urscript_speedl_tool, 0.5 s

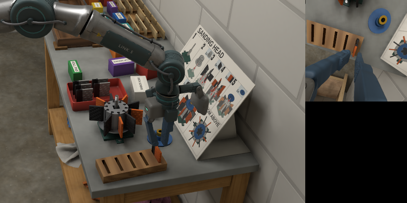R 102 891 1133, 0 100 -1, 93 0 37, 17. Camera 993, 5 55 83, 100 -8 0

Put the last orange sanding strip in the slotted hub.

speedl(in_tool([0.004, 0.000, 0.023, 0.00, 0.00, 0.00]), a=5)
rq_move(207)
